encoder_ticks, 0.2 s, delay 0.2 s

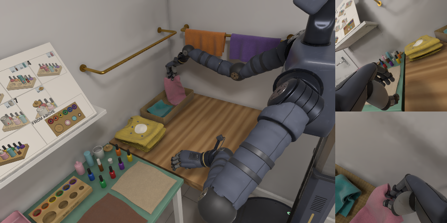R joints 50 12 2 53 11 -63 0, 753 -336 177, 8 5 -100, 99 -14 7, 0, tips 20 35 125, 22 51 126, 3 45 124, -12 47 122, -27 49 109. L joints 35 56 -95 124 -32 -77 117, 426 207 78, 45 -7 -89, -88 -23 -42, 32, tips 15 -24 124, 21 -70 126, 4 -70 125, -13 -71 122, -28 -73 109. Torso joints 795. Base. Camera 95 819 858, 43 -70 -58, -88 -47 -8
2623,2188,2070,2653,2168,1327,2044,0,20,35,125,22,51,126,3,45,124,-12,47,122,-27,49,109,2447,2688,970,3454,1683,1175,3382,32,15,-24,124,21,-70,126,4,-70,125,-13,-71,122,-28,-73,109,795,0,0,2048

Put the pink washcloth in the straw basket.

2599,2189,2076,2647,2158,1402,2055,0,22,79,100,18,24,112,6,36,119,-12,47,122,-28,49,109,2447,2688,970,3453,1683,1175,3382,32,15,-23,125,21,-71,126,4,-71,126,-13,-70,121,-28,-73,109,795,0,0,2048
